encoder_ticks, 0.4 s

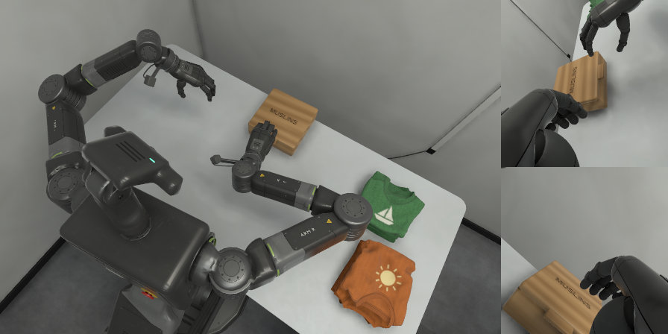R joints 91 42 -100 135 6 -87 95, 496 -91 148, 53 4 -85, 84 10 53, 62, tips 15 8 124, 21 85 126, 4 86 125, -13 86 122, -27 88 109. L joints 94 50 -69 98 103 -73 -22, 512 158 222, 0 -1 -100, -34 94 -1, 77, tips 14 -1 124, 21 -92 125, 4 -93 125, -12 -93 122, -27 -92 108. Torso joints 187. Base. Camera 23 -295 1072, 36 19 -91, 44 -90 -1
3084,2520,909,3582,2112,1063,3124,62,15,8,124,21,85,126,4,86,125,-13,86,122,-27,88,109,3116,2616,1268,3168,3220,1217,1798,77,14,-1,124,21,-92,125,4,-93,125,-12,-93,122,-27,-92,108,187,0,0,2048

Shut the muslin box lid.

3192,2543,982,3563,2392,1145,3018,77,15,-2,124,21,95,126,4,95,125,-13,96,122,-27,97,106,3115,2616,1268,3169,3220,1218,1798,88,15,7,124,21,-100,125,4,-100,125,-12,-101,122,-27,-101,105,187,0,0,2048
